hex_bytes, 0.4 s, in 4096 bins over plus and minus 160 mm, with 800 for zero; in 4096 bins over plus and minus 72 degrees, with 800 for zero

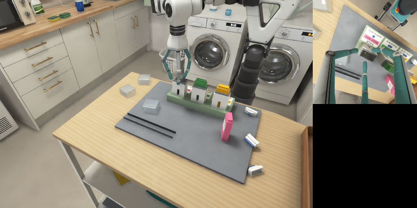R 84 466 739, 5 100 -2, 86 -5 -51, 50, tips 0 -31 200, 28 16 199, -27 16 199. Base. Camera 601, -2 64 77, 100 3 0

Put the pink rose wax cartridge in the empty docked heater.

66FC0E5D781B7F4A5ACEE80082E7F97C17DC7F98397E07F9800800800
